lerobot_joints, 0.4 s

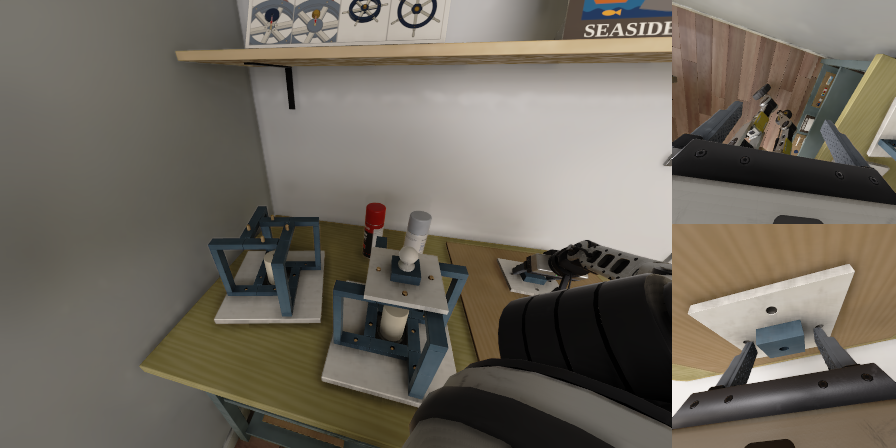R joints 123 117 -142 42 -70 32 -23, 94 -847 853, 32 -48 -82, 84 54 0, 80. L joints -18 133 23 136 -61 62 -86, 299 239 1077, 0 0 -100, 64 -77 0, 110. Torso joints 469. Base. Head -40 33. Camera 108 -58 1363, 64 -54 -55, -65 -76 0
{"right_j1.pos": 123.4, "right_j2.pos": 116.8, "right_j3.pos": -141.7, "right_j4.pos": 41.7, "right_j5.pos": -69.7, "right_j6.pos": 31.6, "right_j7.pos": -22.6, "right_grip.pos": 73, "left_j1.pos": -18.3, "left_j2.pos": 132.6, "left_j3.pos": 22.6, "left_j4.pos": 135.9, "left_j5.pos": -60.8, "left_j6.pos": 61.7, "left_j7.pos": -86.3, "left_grip.pos": 100, "t1.pos": 469.3, "forward.pos": 0.0, "left.pos": 0.0, "turn_left.pos": 0.0, "pan.pos": -40.2, "tilt.pos": 33.1}

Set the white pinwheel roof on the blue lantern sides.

{"right_j1.pos": 123.4, "right_j2.pos": 116.8, "right_j3.pos": -141.7, "right_j4.pos": 41.7, "right_j5.pos": -69.6, "right_j6.pos": 31.6, "right_j7.pos": -22.6, "right_grip.pos": 39, "left_j1.pos": -18.3, "left_j2.pos": 132.6, "left_j3.pos": 22.6, "left_j4.pos": 135.9, "left_j5.pos": -60.8, "left_j6.pos": 61.7, "left_j7.pos": -86.3, "left_grip.pos": 100, "t1.pos": 469.3, "forward.pos": 0.0, "left.pos": 0.0, "turn_left.pos": 0.0, "pan.pos": -40.2, "tilt.pos": 33.1}
